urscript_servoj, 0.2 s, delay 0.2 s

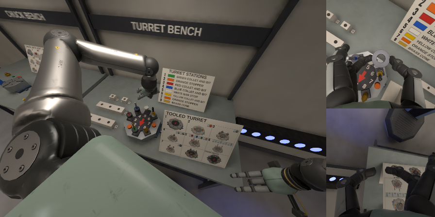R joints 112 59 -124 133 -69 0 40, 372 -263 202, -3 5 -100, -51 86 6, 18, tips 0 -19 129, 23 102 129, 0 18 131, -23 102 129. L joints 112 58 -123 119 -80 -31 -77, 535 413 251, 41 39 -82, 68 -73 0, 34, tips 0 27 144, 23 -77 145, 0 -24 146, -23 -79 145. Torso joints 851. Base. Head 32 50. Camera 120 42 753, 54 34 -77, 54 -84 0
servoj([1.9504, 1.0368, -2.1649, 2.3291, -1.2082, 0.0042, 0.6926]) # right
rq_move(218) # right
set_thumb([0.000, -0.019, 0.129]) # right
set_index([0.023, 0.102, 0.129]) # right
set_middle([0.000, 0.018, 0.131]) # right
set_ring([-0.023, 0.102, 0.129]) # right
servoj([1.9548, 1.0199, -2.1522, 2.0838, -1.3916, -0.5406, -1.3401]) # left
rq_move(186) # left
set_thumb([0.000, 0.027, 0.144]) # left
set_index([0.023, -0.077, 0.145]) # left
set_middle([0.000, -0.024, 0.146]) # left
set_ring([-0.023, -0.079, 0.145]) # left
set_torso([0.851])
set_base([0.000, 0.000, 0.0000])
set_head([0.5664, 0.8724])

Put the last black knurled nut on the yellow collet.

servoj([1.9497, 1.0351, -2.1645, 2.3287, -1.2079, 0.0041, 0.6938]) # right
set_middle([0.000, 0.017, 0.131]) # right
set_ring([-0.023, 0.103, 0.129]) # right
servoj([2.0018, 0.8133, -2.3401, 2.2265, -1.3619, -0.5500, -0.9934]) # left
rq_move(217) # left
set_thumb([0.000, 0.001, 0.134]) # left
set_index([0.023, -0.078, 0.145]) # left
set_middle([0.000, 0.014, 0.127]) # left
set_base([0.000, 0.000, 0.0002])
